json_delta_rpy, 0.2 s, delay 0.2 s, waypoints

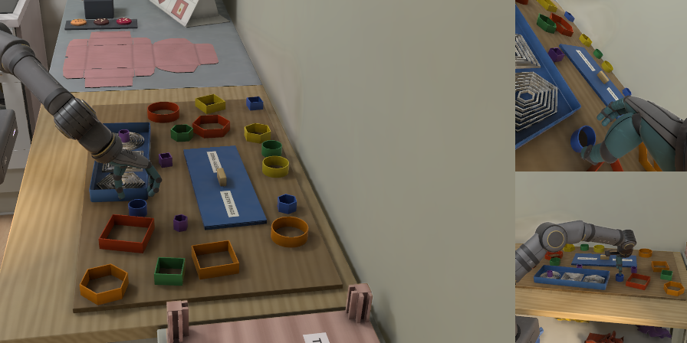R 497 -374 926, 0 0 -100, 98 17 0, 47, tips 13 10 105, 18 69 105, 4 69 106. Base. Camera 516 -1568 1661, 17 85 -50, 98 -18 3

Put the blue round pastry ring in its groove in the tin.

{"arm": {"position": {"x": 0.7, "y": -0.7, "z": -29.1}, "rotation": {"roll": 0.4, "pitch": 0.0, "yaw": -0.2}, "grip": 0.59, "thumb": {"thumb_x": 0.1, "thumb_y": -0.3, "thumb_z": 0.0}, "index": {"index_x": 0.0, "index_y": 0.1, "index_z": 0.0}, "middle": {"middle_x": 0.0, "middle_y": 0.1, "middle_z": 0.0}}, "base": {"forward": 0.4, "left": -0.2, "turn_left": 0.0}}
